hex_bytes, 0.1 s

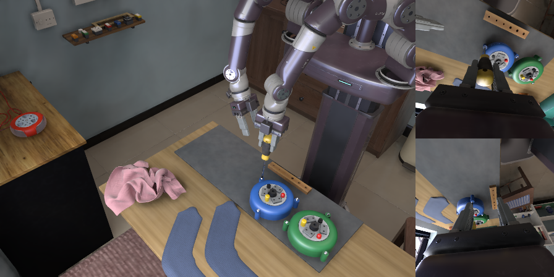R 162 810 960, 31 89 -33, 74 -1 67, 52. L 198 762 822, -2 100 0, 80 1 -60, 32. Base. Camera 976, 0 67 75, 100 0 0

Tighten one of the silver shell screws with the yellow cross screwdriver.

8008008008008008007118048048028087FBAD4D7D800800800
